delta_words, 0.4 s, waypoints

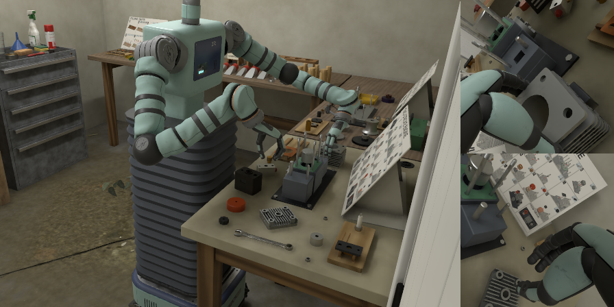R 130 502 1119, 0 100 0, 100 0 -4, 22, tips 12 22 105, 18 57 105, 4 57 105. L 417 637 1495, 0 100 0, 51 0 86, 81, tips 13 7 104, 18 -89 103, 3 -86 105. Base. Camera 694, 1 41 91, 100 -3 0

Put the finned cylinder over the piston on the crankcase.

R right 0 open 49t500473500i500526500m500526500 L left 19 up 73 near 30 ccw 13 close 17t500467502i499521504m500518499 B500500500
